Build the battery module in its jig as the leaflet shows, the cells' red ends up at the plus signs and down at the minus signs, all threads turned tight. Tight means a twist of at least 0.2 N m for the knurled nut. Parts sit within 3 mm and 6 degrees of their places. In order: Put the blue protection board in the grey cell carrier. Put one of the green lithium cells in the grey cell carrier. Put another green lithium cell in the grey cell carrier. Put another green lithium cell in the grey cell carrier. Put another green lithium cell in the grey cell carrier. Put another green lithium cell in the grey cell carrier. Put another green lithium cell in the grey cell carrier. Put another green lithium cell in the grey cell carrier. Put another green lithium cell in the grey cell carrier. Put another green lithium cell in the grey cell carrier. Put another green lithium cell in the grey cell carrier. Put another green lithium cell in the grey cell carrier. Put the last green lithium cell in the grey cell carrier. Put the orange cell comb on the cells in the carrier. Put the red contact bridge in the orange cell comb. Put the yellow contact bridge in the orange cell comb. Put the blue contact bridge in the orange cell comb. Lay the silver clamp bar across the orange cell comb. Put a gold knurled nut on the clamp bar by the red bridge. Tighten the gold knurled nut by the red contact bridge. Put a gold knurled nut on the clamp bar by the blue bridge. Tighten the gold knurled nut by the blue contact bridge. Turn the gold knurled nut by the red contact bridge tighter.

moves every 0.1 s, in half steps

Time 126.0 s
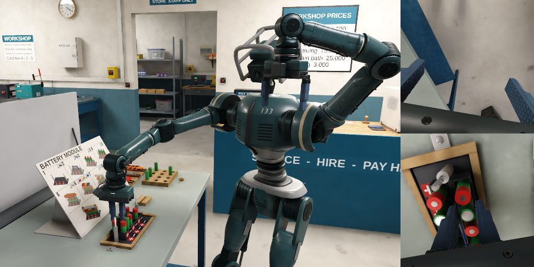C513 R428640494499600502402499521023e462572559 L561532462500600499569499428110e632499472

R500468500
R503452510
R508448529
R512456558500500500508
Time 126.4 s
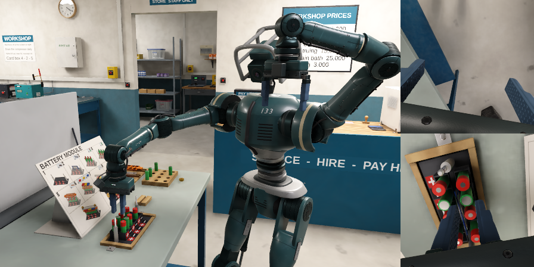C513 R429632496499600502402499521023e458567564 L561532462500600499569499428110e632499472

R519468584
R523480601
R526490606e475484617
R527494607e485484612
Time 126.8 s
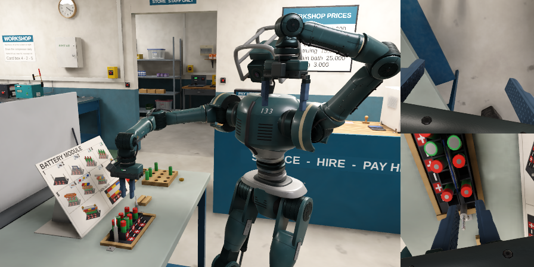C513 R434627516499600501402498521023e450564588 L561532462500600499569499428110e632499472

R527496607e496492612
R527498609
R526500606
R526500606
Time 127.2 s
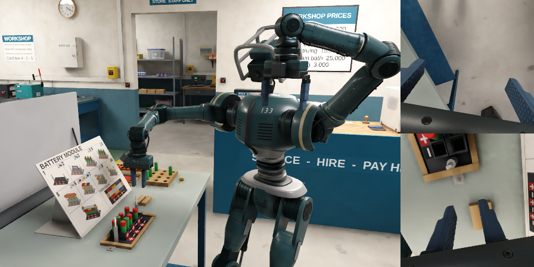C513 R440626539499600501402499521031e451563612 L561532462500600499569499428110e632498471

R525498608
R525498608
R526498606
R526498606
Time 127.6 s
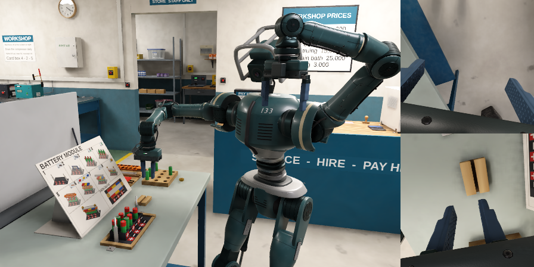C513 R445625562499600501402499521031e459561635 L561532462500600499569499428110e632498471

R525498608501500498500
R526498606
R526498606
R527498607503500499500e584486582
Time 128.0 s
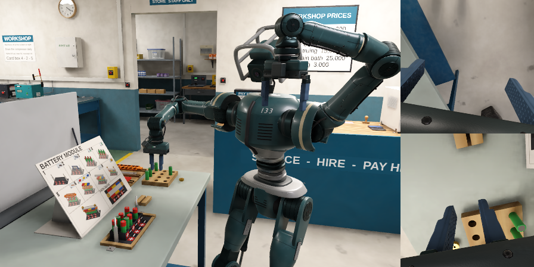C513 R451624585500600501402500521031e474557655 L561532462500600499569499428110e632498471

R526498606
R526500606501500498500
R526502606
R526508604e605482545
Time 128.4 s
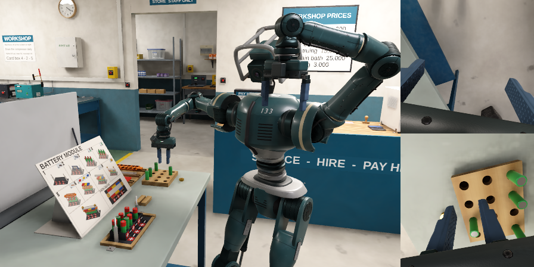C513 R457624608501600501402500521031e496553669 L561532462500600499569499428110e632499472

R524516599e599486534
R519524580e572488519
R510532551e536492507
R503526525
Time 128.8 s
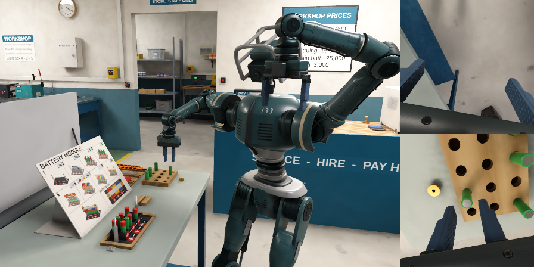C513 R461629625501600501402500521031e511550674 L561532462500600499569499428110e632499472

R503514510
hold
hold
hold
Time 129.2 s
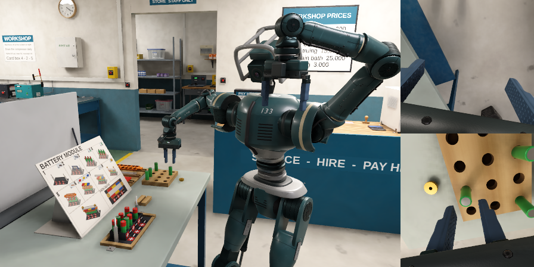C513 R461631626501600501402501521031e512550674 L561532462500600499569499428110e632499472

R501520498
R503540497
R503544497
R501536498
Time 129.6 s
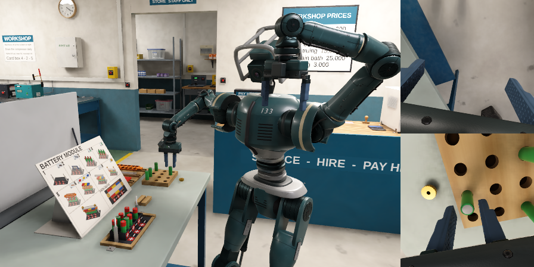C513 R462637626501600502402501521031e509550673 L561532462500600499569499428110e632499472

R500520500
hold
hold
R500500500500500500469
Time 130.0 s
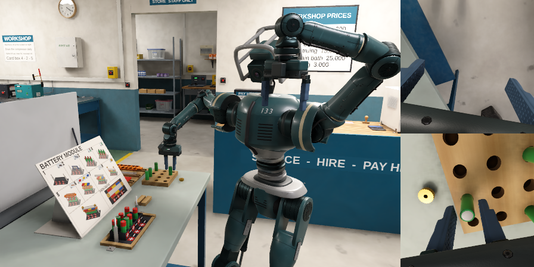C513 R462640626501600502402500521031e508551673 L561532462500600499569499428110e632499472

R500500500
hold
hold
hold
hold
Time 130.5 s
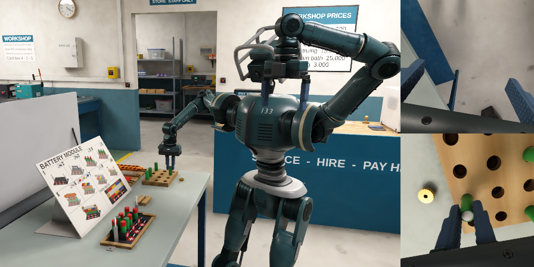C513 R462640626501600502402500521017e508551673 L561532462500600499569499428110e632499472

R500478500e512504502
R499456497e523504507
R499450487e510500502
R496456471
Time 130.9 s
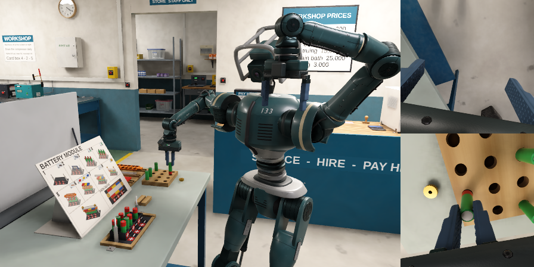C513 R462632625501600501402500521017e511551674 L561532462500600499569499428110e632498472

R489466440
R482472412
R481476394
R480480390
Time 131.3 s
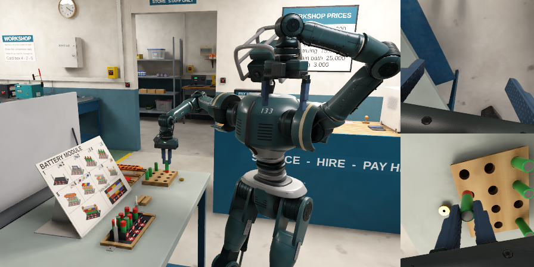C513 R458626608501600502402500521017e495553669 L561532462500600499569499428110e632498472

R480482390
R479482387
R479482387
R479484387
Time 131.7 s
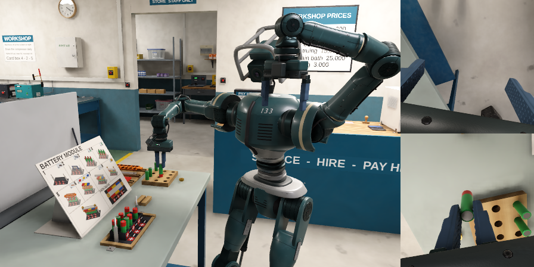C513 R454622584501600502402500521017e473557654 L561532462500600499569499428110e632498472

R479484387
R480482390e430508403
R480482390e439500397
R479484387
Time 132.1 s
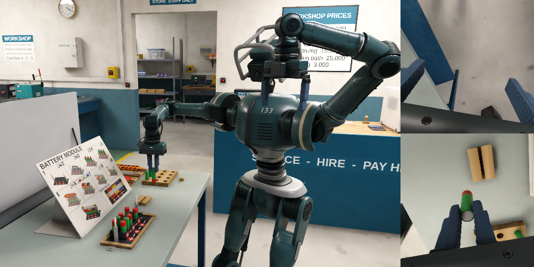C513 R449619559501600502402500521017e458559633 L561532462500600499569499428110e632498472

R480484390
R479482387
R480484390
R481484388
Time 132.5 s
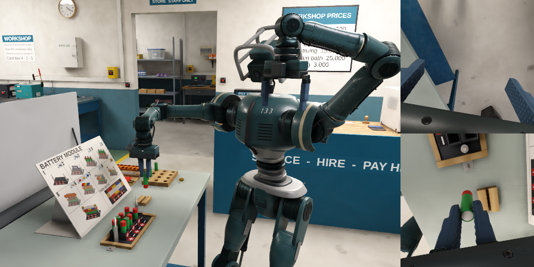C513 R445615535501600502402500521017e450560609 L561532462500600499569499428110e632498472

R479488387
R478496389
R480512396
R482528407
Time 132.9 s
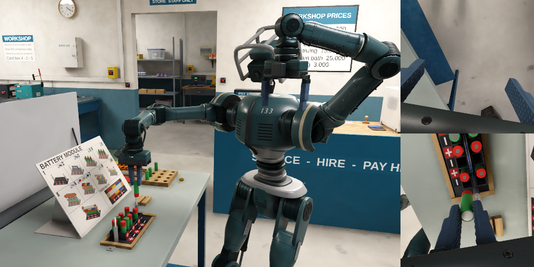C513 R441615512501600502402500521017e451560584 L561532462500600499569499428110e632498472

R489540440
R494542472
R495530492
hold
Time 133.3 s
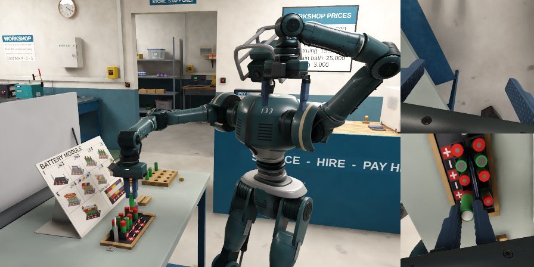C513 R439623503500600502402500521017e453563575 L561532462500600499569499428110e632498472

hold
hold
R499518504
R499536504
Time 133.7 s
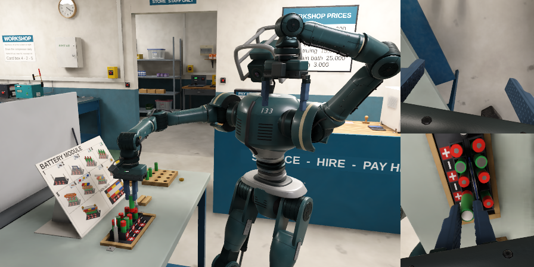C513 R439625503500600502402500521017e453564576 L561532462500600499569499428110e632498472

R499550502
R500556500
R499556502
R500546500
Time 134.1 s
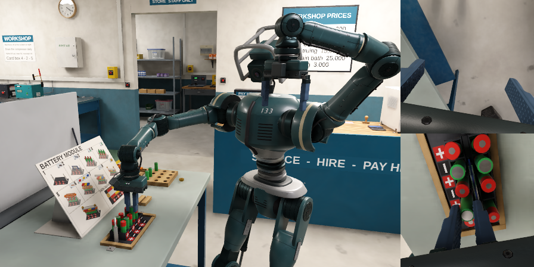C513 R439637504501600502402500521017e454569575 L561532462500600499569499428110e632498472

R498534499
R499522502
R500510500
hold
hold
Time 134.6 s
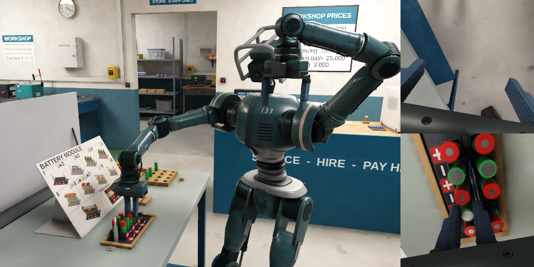C513 R439640504500600502402500521017e455572574 L561532462500600499569499428110e632498472

hold
R500504500500500500510
R499504502500500500506
hold
hold
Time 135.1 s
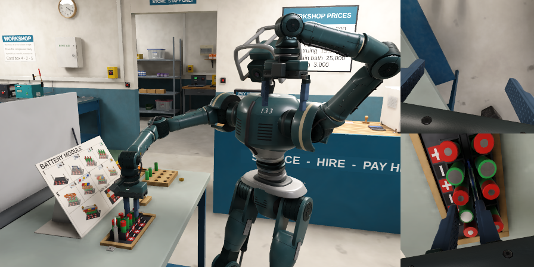C513 R439641504500600502402500521023e455572575 L561532462500600499569499428110e632498472

R501488498
R501466498e496478500
R498452510e490470515
R498450533
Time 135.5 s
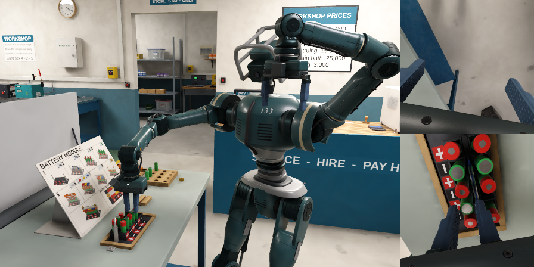C513 R439635504500600502402500521023e454568576 L561532462500600499569499428110e632499472

R497460563500500500508
R496470588
R494484605
R494494611
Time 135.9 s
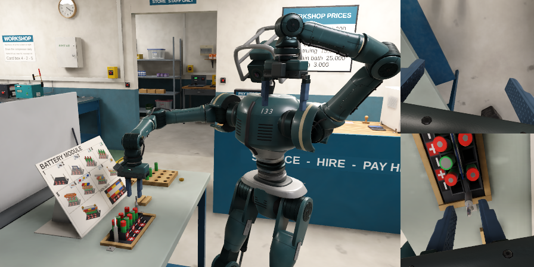C513 R438628522500600501402499521031e450564595 L561532462500600499569499428110e631499472

R495498614
R495500614
R494502611
R494502611
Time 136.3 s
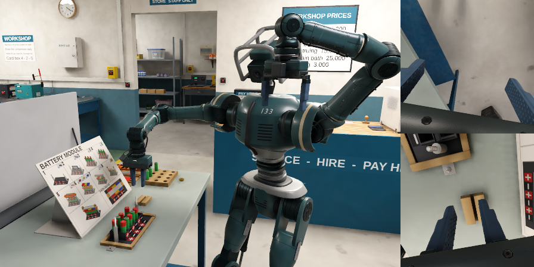C513 R437628546500600501402500521031e452563618 L561532462500600499569499428110e632499472

R494502609
R494502611
R496502612
R496500612
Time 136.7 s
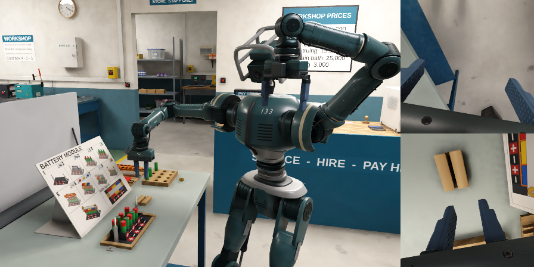C513 R436628570500600501402500521031e461561639 L561532462500600499569499428110e632499472

R494502611
R494502611
R494506609
R493508607
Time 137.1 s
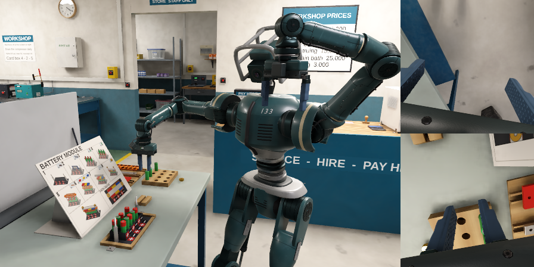C513 R435629594500600501402500521031e474557655 L561532462500600499569499428110e632499472

R495514590
R497518563
R499516536
R499508515
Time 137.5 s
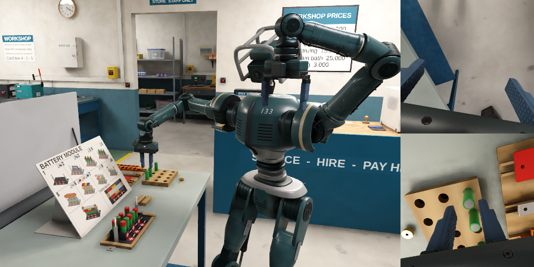C513 R434632609501600501402500521031e482555661 L561532462500600499569499428110e632499472

hold
hold
hold
R498518499
R498536499
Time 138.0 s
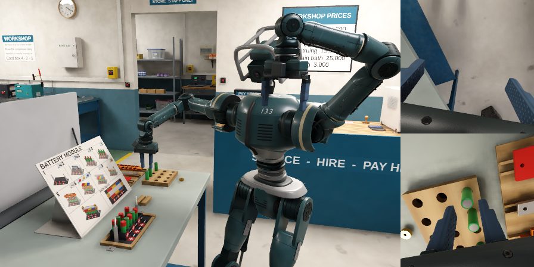C513 R434633609501600502402500521031e481555661 L561532462500600499569499428110e632499472

R500540500
R500532500
R500518500
hold
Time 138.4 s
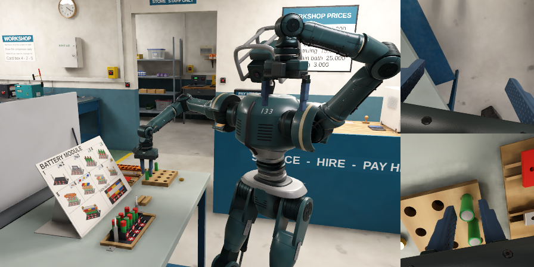C513 R434640609501600502402500521031e480555660 L561532462500600499569499428110e632499472

hold
R500500500500500500469
hold
hold
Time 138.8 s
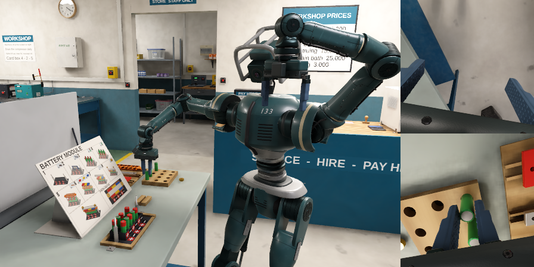C513 R434640609501600502402500521018e480555660 L561532462500600499569499428110e632499472

hold
hold
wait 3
R500476500e508504507
R499456497e513502511
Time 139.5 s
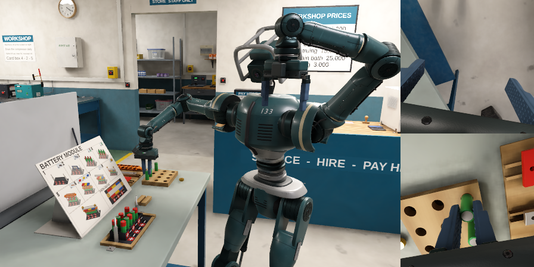C513 R434639609501600502402500521017e480556660 L560532462500600499569499428110e631499472

R501450487e507502505
R501458470
R498466437
R497472407
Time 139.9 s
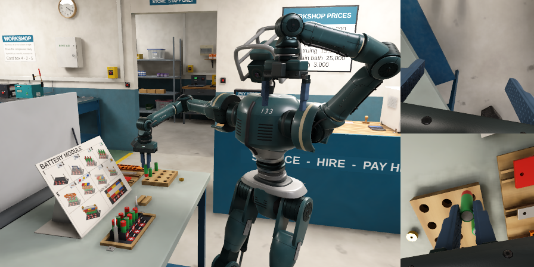C513 R434629602501600502402500521017e478557659 L561532462500600499569499428110e632499472

R499478392
R498482388
R497484385
R497484385
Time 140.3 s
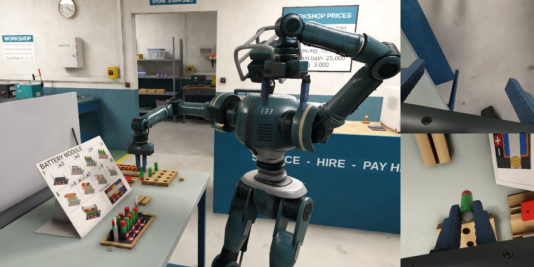C513 R433625578501600502402500521017e465560644 L561532462500600499569499428110e632499472

R497484385497500501500e446502413
R499484386
R497484385
R497486385
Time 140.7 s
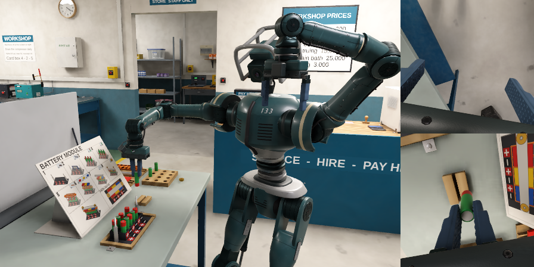C513 R432622554500600501402500521017e454561624 L561532462500600499569499428110e632498472

R497484385
R499484386
R499486386
R497490385
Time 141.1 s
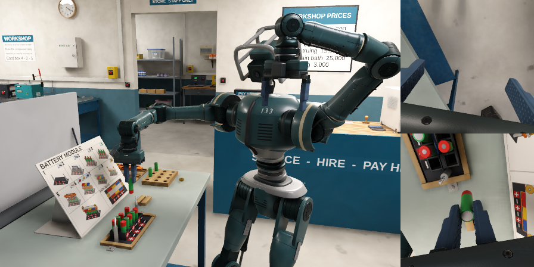C513 R432619529501600502402500521017e450561601 L561532462500600499569499428110e632498472

R496498387
R498508394
R497522424
R497530458
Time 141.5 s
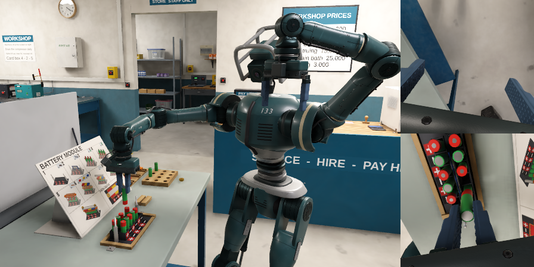C513 R431620507500600502402500521017e452562578 L561532462500600499569499428110e632498472

R498522484
hold
hold
hold
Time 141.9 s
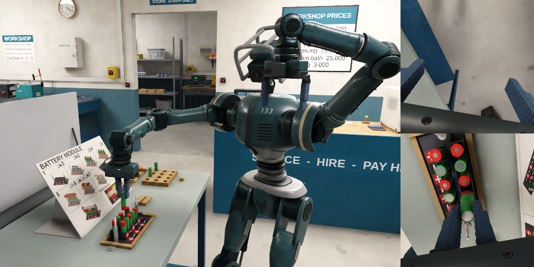C513 R431623505500600501402500521017e453563576 L561532462500600499569499428110e632498472

R500516500
R499536502502500501500
R499550502
R500554500
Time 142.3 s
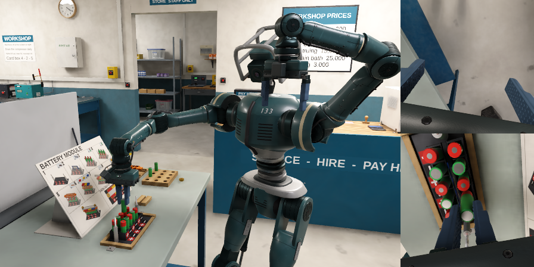C513 R431631505500600502402499521017e453566576 L561532462500600499569499428110e632499472

R500554500
R499546502
R500532500
R500522500
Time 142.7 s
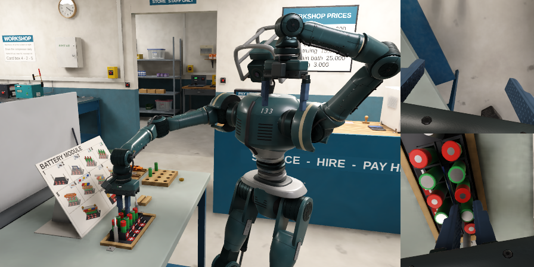C513 R431640506500600502402499520017e454571575 L561532462500600499569499428110e632499472

R500512500
hold
hold
R500502500500500500510
R500502500500500500506
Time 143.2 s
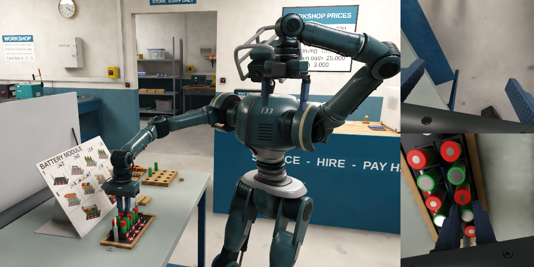C513 R431641506499600502402499521020e455571574 L561532462500600499569499428110e632499472

hold
hold
R500496500
R500476500
